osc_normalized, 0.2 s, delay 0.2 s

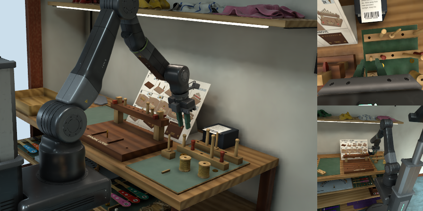R 613 -16 130, 26 0 -97, 0 -100 0, 30. Base. Camera -524 -1056 626, 66 70 -26, 73 -68 5

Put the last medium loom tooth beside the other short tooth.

[0.003, 0.003, 0.000, 0.000, 0.000, 0.000, 0.45, 0.000, 0.000, 0.000]
